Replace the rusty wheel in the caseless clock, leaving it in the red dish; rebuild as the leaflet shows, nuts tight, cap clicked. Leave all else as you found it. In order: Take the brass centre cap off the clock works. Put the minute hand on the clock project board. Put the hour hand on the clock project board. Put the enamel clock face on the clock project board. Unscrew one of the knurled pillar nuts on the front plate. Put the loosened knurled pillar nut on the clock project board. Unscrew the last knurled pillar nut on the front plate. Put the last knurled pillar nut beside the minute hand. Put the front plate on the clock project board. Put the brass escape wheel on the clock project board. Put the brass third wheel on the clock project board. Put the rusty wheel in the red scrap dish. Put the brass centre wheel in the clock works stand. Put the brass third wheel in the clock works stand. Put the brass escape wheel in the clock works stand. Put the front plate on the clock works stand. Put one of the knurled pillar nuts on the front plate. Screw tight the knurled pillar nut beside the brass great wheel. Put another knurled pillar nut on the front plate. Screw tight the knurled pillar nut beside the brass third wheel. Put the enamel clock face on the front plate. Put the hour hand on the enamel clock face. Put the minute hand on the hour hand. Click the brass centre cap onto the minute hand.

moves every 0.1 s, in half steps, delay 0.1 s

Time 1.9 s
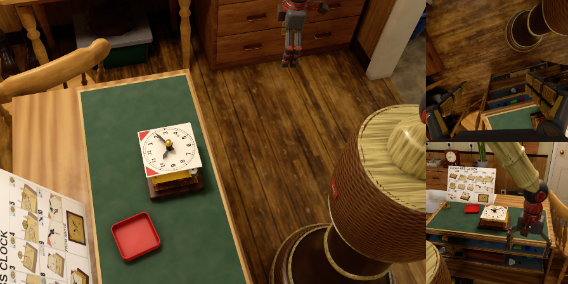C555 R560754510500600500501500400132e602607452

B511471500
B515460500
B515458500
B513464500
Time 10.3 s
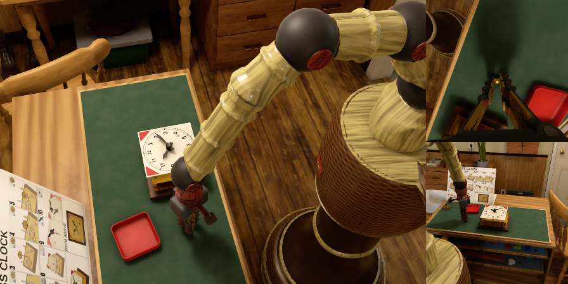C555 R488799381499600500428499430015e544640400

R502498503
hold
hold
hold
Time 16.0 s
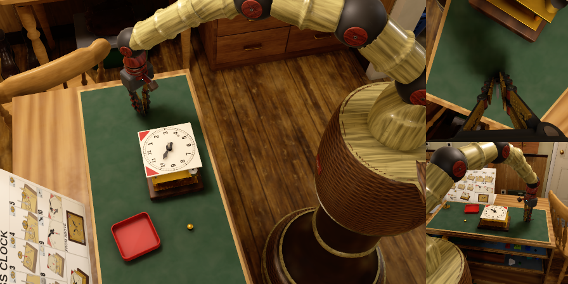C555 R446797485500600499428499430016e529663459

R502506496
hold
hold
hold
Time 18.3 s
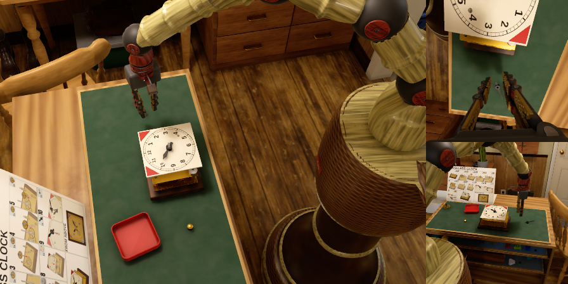C555 R453779470499600500409498460030e535646451

R537442425499550498500
R538448420499550498500
R542456415499548498500
R544462414499548498500
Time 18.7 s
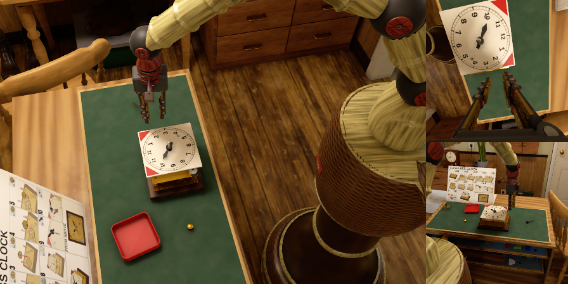C555 R461768454498600500400498494030e543632442

R542468412499548498500
R542476415498548497500
R535490434498536497500
R523502458499522498500
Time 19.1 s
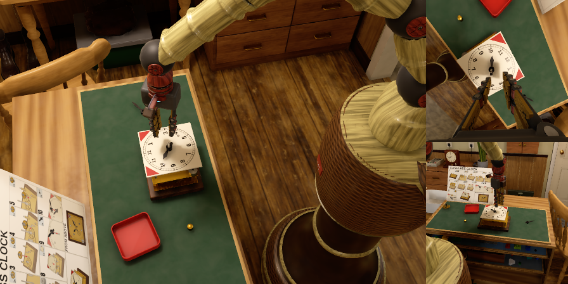C555 R469762436499600500404499529030e550623433

R509506482499512498500
hold
hold
R504496502
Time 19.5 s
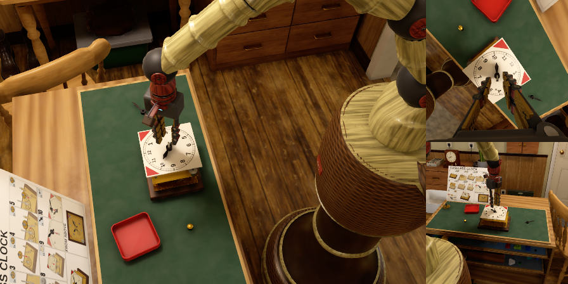C555 R471763432500600500407500536030e551623430

hold
hold
hold
R502498503
hold
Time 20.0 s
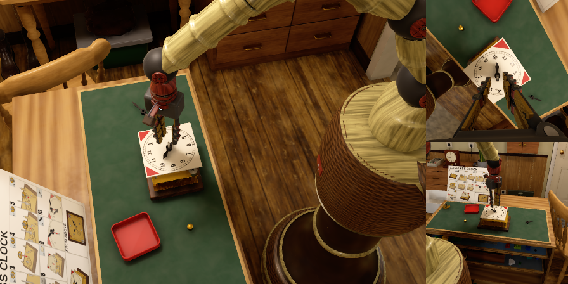C555 R471763432500600500407500536030e551622430

R502498503
hold
hold
R504514502
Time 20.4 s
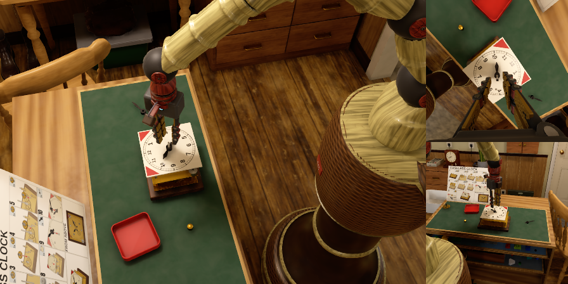C555 R471763432500600499407500536030e551623430

R502532503
R502542503
R501538502499500503482
R504528502
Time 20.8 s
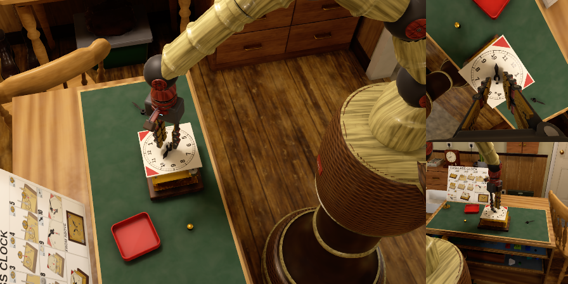C555 R471770433500600499407500536030e548626430

R504514502
R503502501500500500500
hold
R501498502
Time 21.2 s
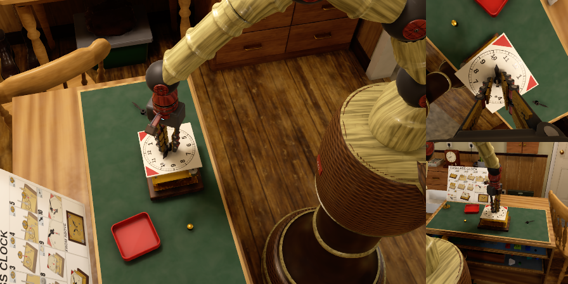C555 R472774433500600499407500536019e546628430

hold
hold
R503498501500500500495
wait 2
R504486502
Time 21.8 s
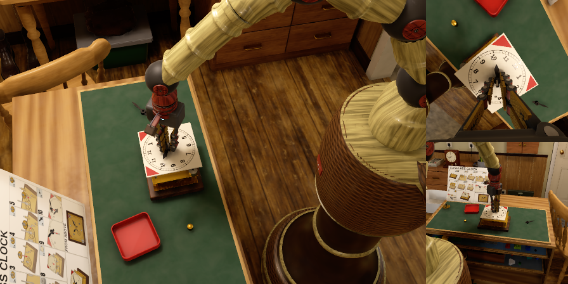C555 R471774433500600499407500536016e546628430

R504470502
R501450502
R504440495
R508452466
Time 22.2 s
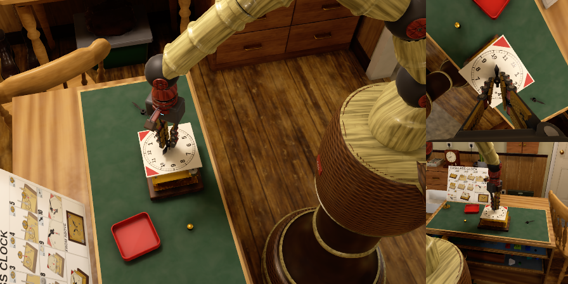C555 R471767433499600499407500536015e549625430

R512476432
R514504409
R513518400
R515530399
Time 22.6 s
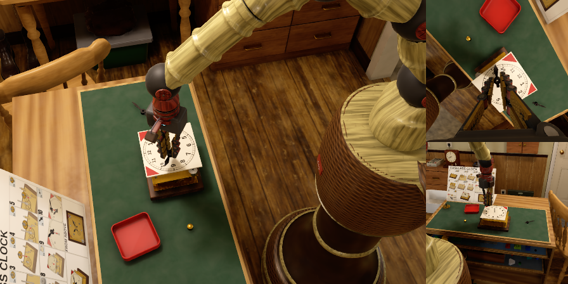C555 R474764418500600500407500536015e552622424

R515540406
R514560426
R511578447
R507590464
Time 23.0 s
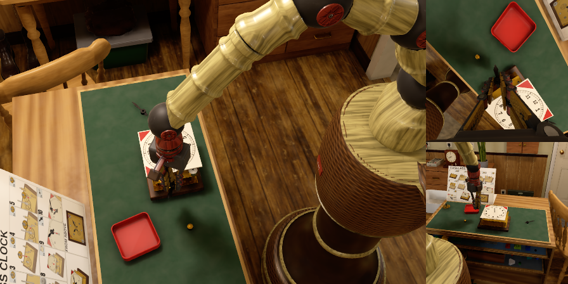C555 R476775399500600500407500536015e549627413

R505592475
R504580488
R502564496
R501540502
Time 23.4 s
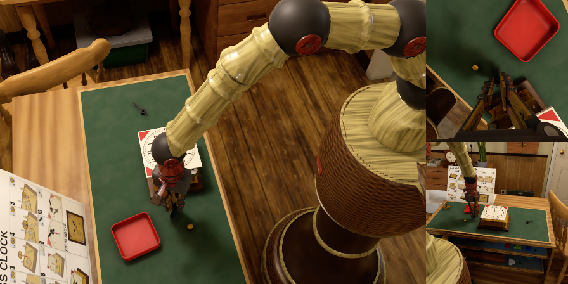C555 R477794394500600500407500536015e541639409

R502522503499500503514
hold
R504500502
hold
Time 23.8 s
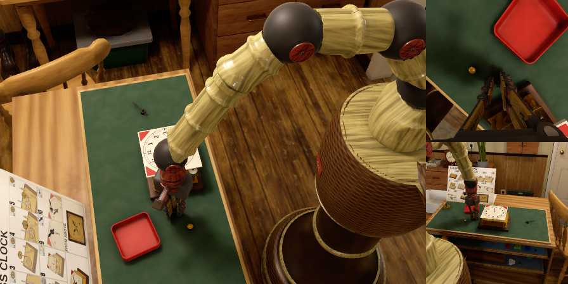C555 R477799394499600499407500536018e539643408

hold
hold
hold
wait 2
R502472503
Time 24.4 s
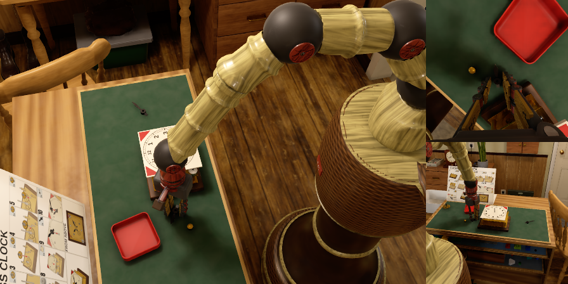C555 R477799394499600499407500536030e539644408

R502448503
R501424502
R506416501
R503410501
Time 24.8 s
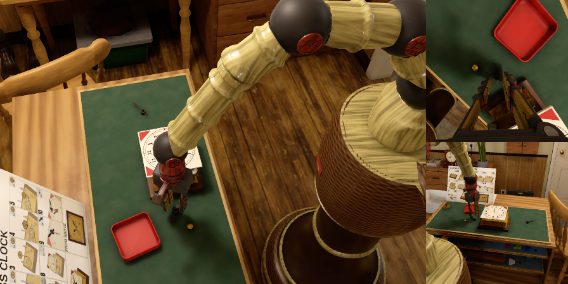C555 R477790394499600499407499536030e543637409

R503414505500498500486
R507428514499496510500
R515442526497494521500
R527458544494492535500
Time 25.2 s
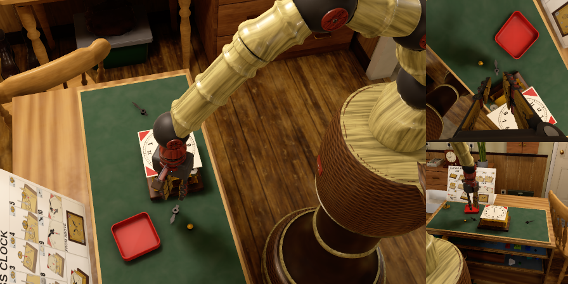C555 R477773395496600499406496534030e551625411

R533468557494492545500
R540476567497494550500e565460534
R539480570500494550500e558474533
R538488568503496551500
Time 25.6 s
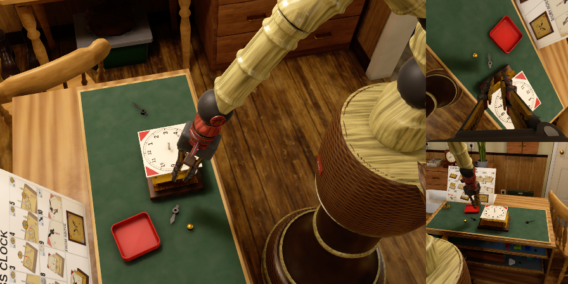C555 R483766406466594495410469530016e567614419

R539494570505498552500
R538496576508500552500
R539500573511500550500
R534504566513496549500
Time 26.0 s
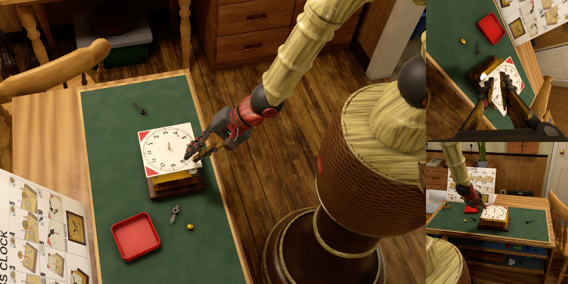C555 R491764420434575496427437527016e576614425

R533508560513492549500
R527514552513484549500
R523518545512480547500
R520522537511478546500
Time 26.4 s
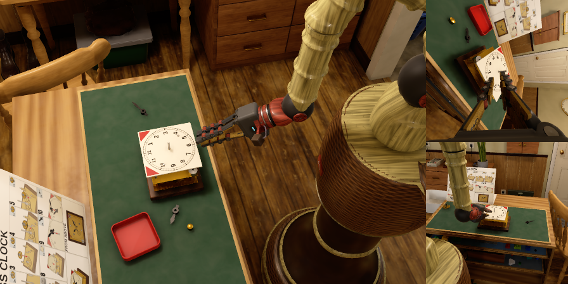C555 R498765433412547497453413516016e570628434

R515524531509478547500
R512528521508478545500
R507530514507480543500
R506524508504484536500
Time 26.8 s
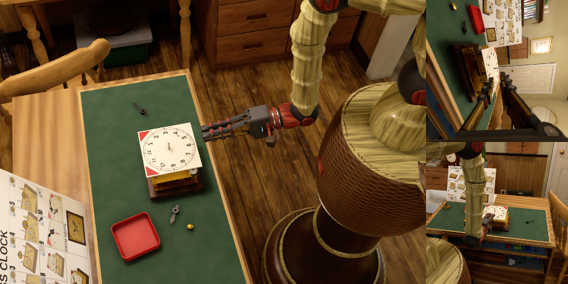C555 R501770439403517484482402504016e564653452

R504518502501488523500
R504508499501494512500
hold
hold
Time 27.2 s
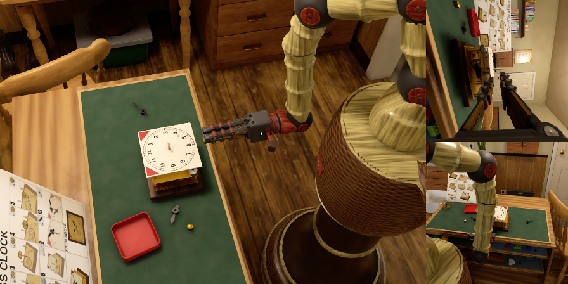C555 R502774441403499476501400501016e563670461

hold
R499498498
hold
R499506498
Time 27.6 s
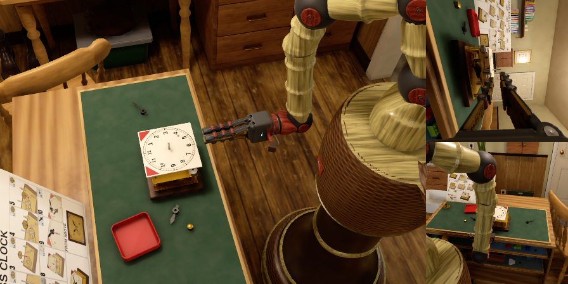C555 R502774441403499476501400501016e563670461

R495518496503500501500
R487522494
R476516492
R468506492
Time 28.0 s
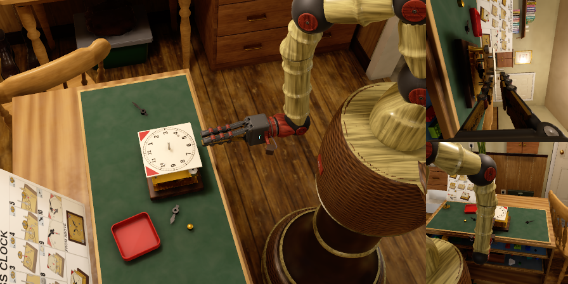C555 R500778440403499476501400500016e561674460

R467500490
R473496492500502500484
R481496493
R491496497
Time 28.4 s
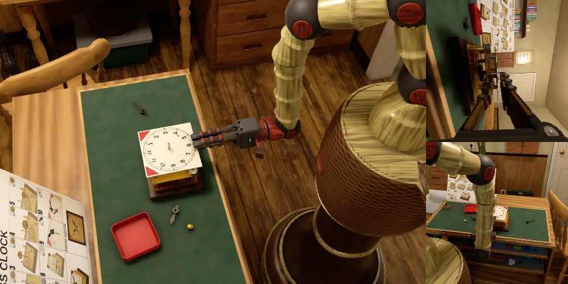C555 R493779438403499476501400500016e558675456

hold
hold
hold
hold
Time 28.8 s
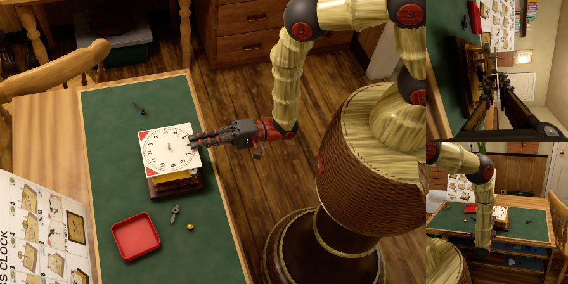C555 R492779438403499477501400500005e557675455

hold
hold
hold
hold
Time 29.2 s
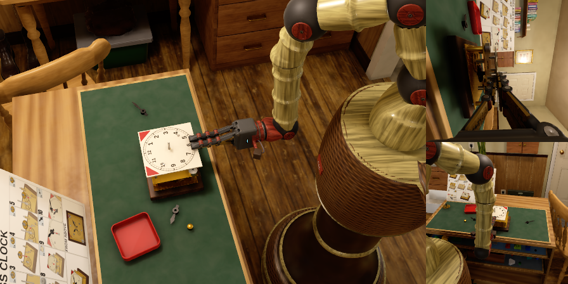C555 R492779438403499477501400500003e557675455

hold
hold
R502486499499500503500
R500474500501500504500
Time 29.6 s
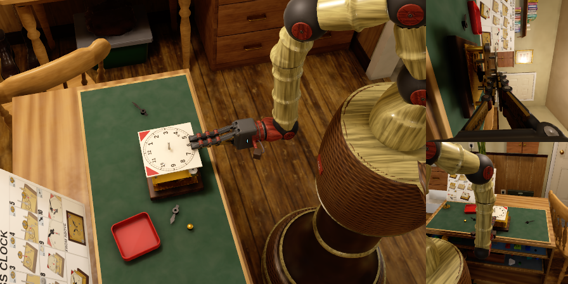C555 R492779438403499477501400500002e557675455

R501460502
R503452501
R504446499
R503446505
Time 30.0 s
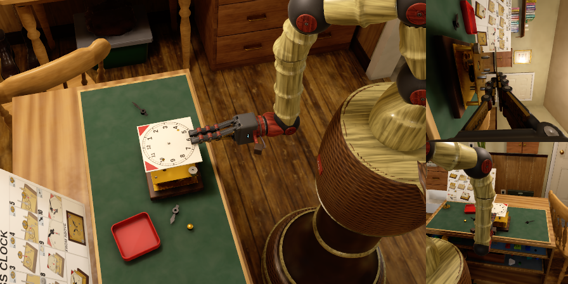C555 R492771438403499477502400499002e559669455

R507462539
R512482576
R516498604
R518502615
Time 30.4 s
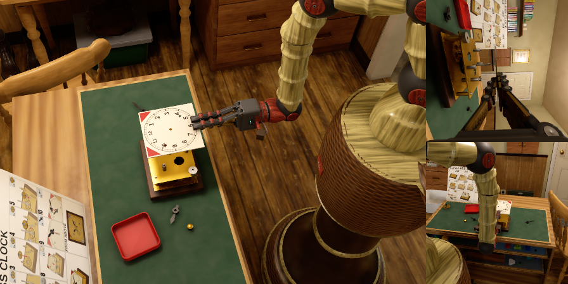C555 R493765448403498476502400500002e564662461

R520502617
R520502614
R519504612
R518506608
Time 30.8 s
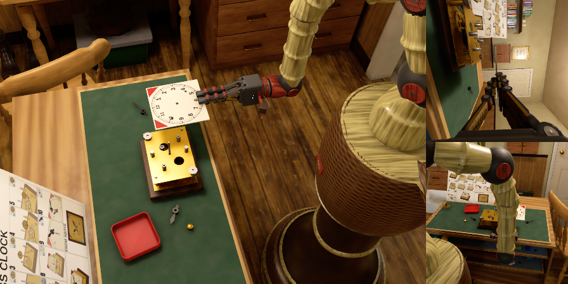C555 R497767473403498476503400500002e572664479

R515518591
R513532570
R509552542
R504568521
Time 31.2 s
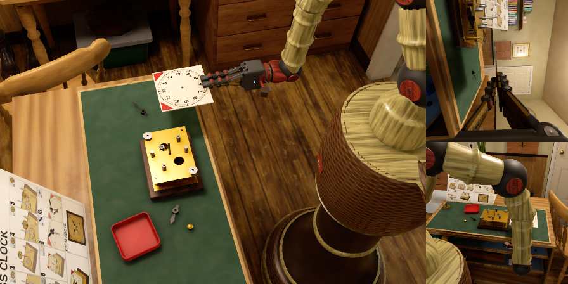C555 R500773491403497476503400500002e579670491

R502580506
R502584499
R502580496
R502572496
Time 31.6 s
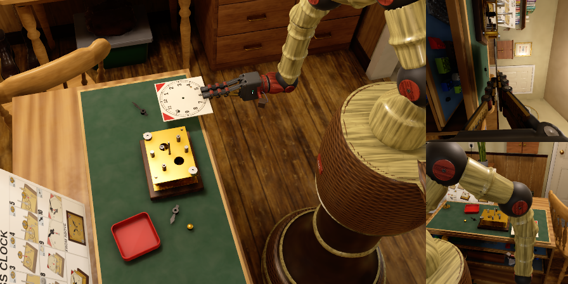C555 R500791493403497476503400500002e577686496

R502550499
R503530498
R503510498
Re507512488
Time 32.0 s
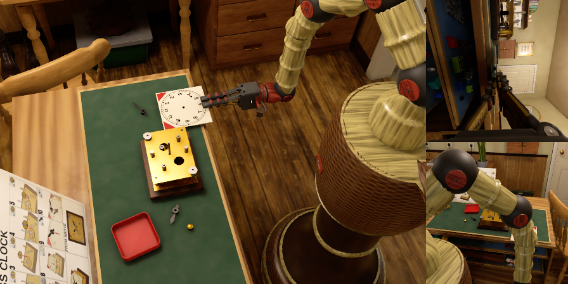C555 R500801493403497476503400500002e576698498

R501496497
hold
hold
R502500499
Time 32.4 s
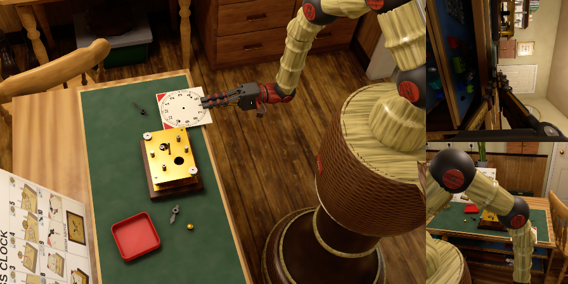C555 R500801493403498477502400500002e577698496

R502504499
R503504498
R503504498
R502504499
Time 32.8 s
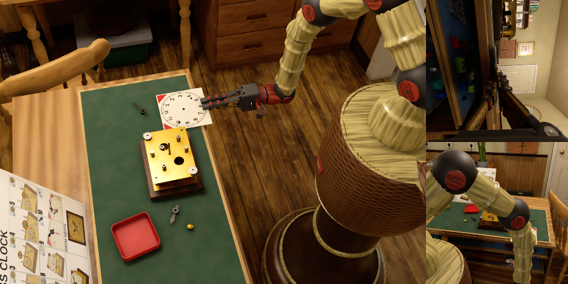C555 R500803493403498476502400500002e577700496

R502504499
R502496499
hold
hold
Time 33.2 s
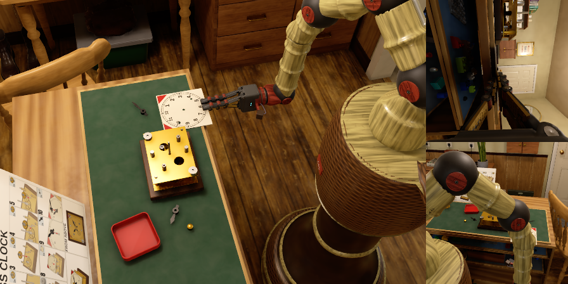C555 R500803493403497476503400500002e577701496

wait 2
R502496496501500502500
R502496496501500502510
R502496496501500502509
hold
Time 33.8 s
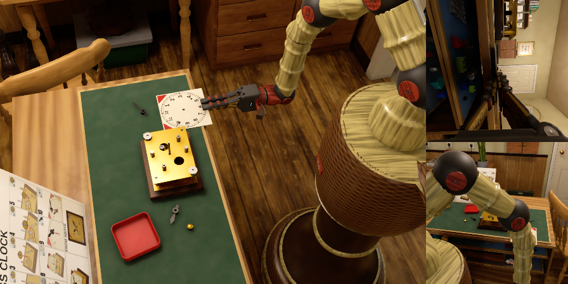C555 R500803493403497477503400500002e577701496

R502496499
hold
hold
hold
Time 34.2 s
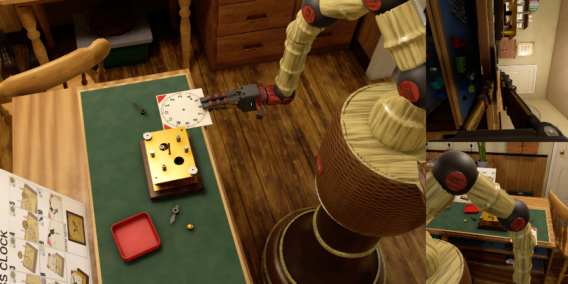C555 R500803493403497477503400500015e577701496

hold
hold
R504496499
R523496502
R542496506
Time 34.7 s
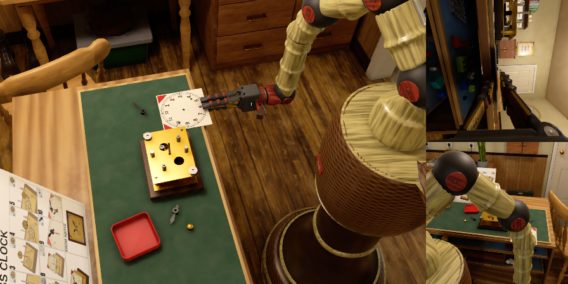C555 R500803493403497476503400500015e577701496

R552492509498502497500
R544482509496506493522
R527460504492514484500
R510442493485524474500
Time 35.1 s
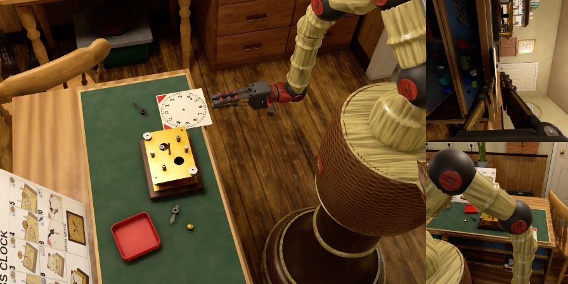C555 R510801495402500480499400502015e583698499

R500430486482530469500
R497430478479532468500
R496432476476534471500
R496436472474536472500
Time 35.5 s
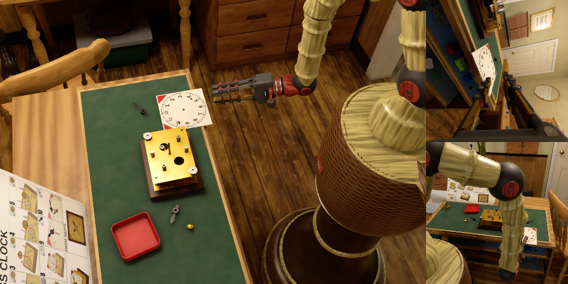C555 R509787493402522500479404518034e581671490

R494442466473536474500
R491444461472536475500
R490450452472536475500
R486452447472536475500
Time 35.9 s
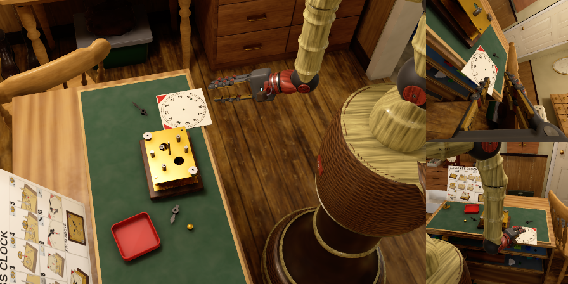C555 R508776486412543519469416544037e577645470

R485456438469532475500
R480458429466528474500
R476462417464518471500
R472464403464508467500
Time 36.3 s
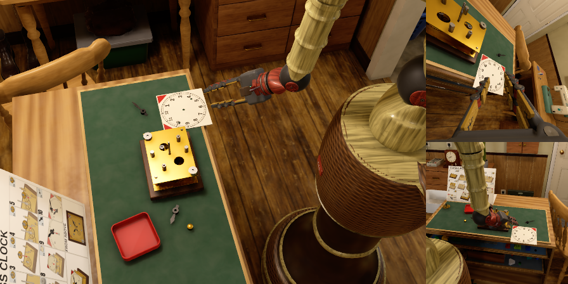C555 R505768472427563525467435569037e578624448

R469468396463504462500
R464472392465506458500
R464480392470508458500
R464484387473508456500
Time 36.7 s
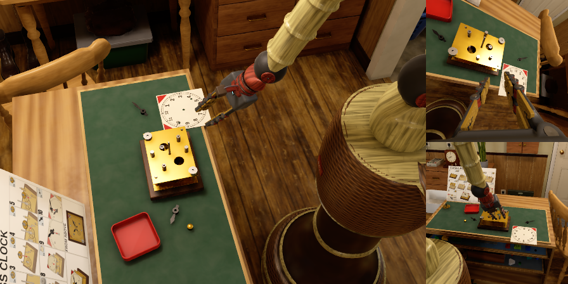C555 R498763450449585510458465584037e582611436

R467490388478512452500
R467494388485514452500
R471500402491516453500
R475506418494518458500
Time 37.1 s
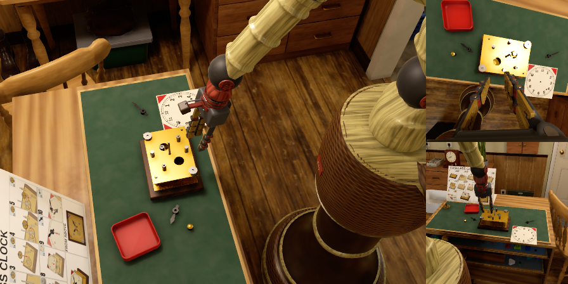C555 R492762427481598501460491591037e572610428

R482526447496514472500
R491546475496508486500
R499556496
R499550503498500501500
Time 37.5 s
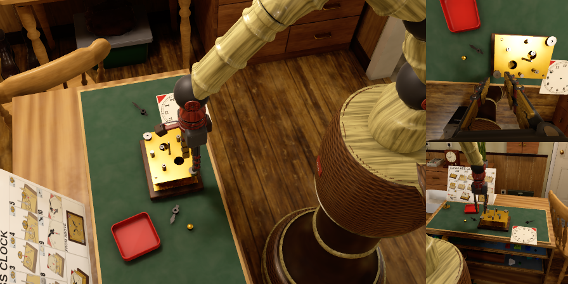C555 R489769416500600500467500594037e559618422

R499528503
R498508501
hold
hold
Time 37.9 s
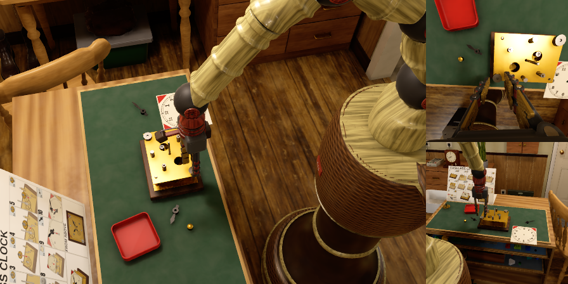C555 R489775416499600499467500594037e555622422

hold
hold
R501498504
R502498506
hold
